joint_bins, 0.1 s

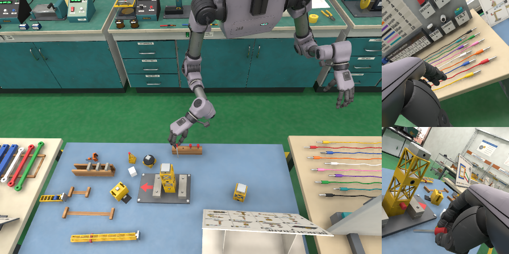R joints -13 10 103 -48 -72 87, 383 -458 855, 21 -31 -93, 26 -90 36, 7, tips 15 35 124, 21 57 125, 5 56 125, -12 43 56, -28 40 51. L joints -11 28 138 19 -87 20, 396 329 968, 0 0 -100, -100 0 0, 96, tips 15 12 123, 26 -105 124, 5 -106 125, -16 -106 122, -40 -102 103. Torso joints 494. Base. Camera 1028 -508 1802, -61 12 -79, 24 97 -4

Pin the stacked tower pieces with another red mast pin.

125 130 126 124 134 148 0 128 128 128 128 128 128 128 128 128 128 128 128 128 128 128 128 128 128 128 128 128 255 128 128 128 128 128 128 128 128 128 128 128 128 128 128 128 128 128 128 128
